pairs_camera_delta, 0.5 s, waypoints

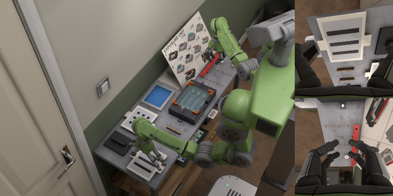R 398 -225 2018, 7 64 76, -82 -39 41, 23, tips 19 -20 146, 18 20 146, -18 19 147, -18 -19 146. L -5 289 1711, 7 64 76, -73 -48 48, 126, tips 18 101 127, 18 -103 128, -18 -103 128, -18 102 129. Base. Camera 1562, -7 -64 -76

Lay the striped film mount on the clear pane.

R: grip=-1 thumb thumb_x=+0 thumb_y=+0 thumb_z=+0 index index_x=+0 index_y=+0 index_z=+0 middle middle_x=+0 middle_y=+0 middle_z=+0 ring ring_x=+0 ring_y=+0 ring_z=+0 | L: position x=-1 y=+6 z=+4 rotation rx=-0.1 ry=-0.1 rz=+0.0 thumb thumb_x=+0 thumb_y=+0 thumb_z=+0 index index_x=+0 index_y=+0 index_z=+0 middle middle_x=+0 middle_y=+0 middle_z=+0 ring ring_x=+0 ring_y=+0 ring_z=+0 | base forward=+0 left=+0 turn_left=+0.0
